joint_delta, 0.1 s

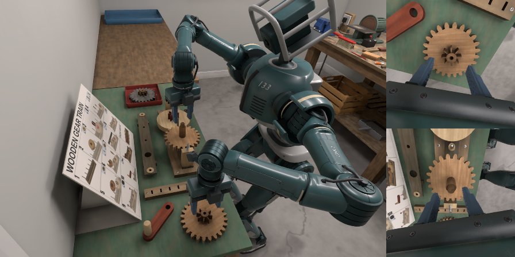R joints 121 6 -100 86 -59 86 -29, 410 43 183, 0 0 -100, -97 -26 0, 46. L joints 111 72 -106 111 -83 91 -46, 408 346 83, 0 0 -100, -100 -9 0, 64. Torso joints 310. Base. Camera 569 712 694, -22 -74 -63, -97 25 4

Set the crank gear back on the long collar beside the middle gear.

R492503495510492490501500 L493499498502495492540500 B500500500
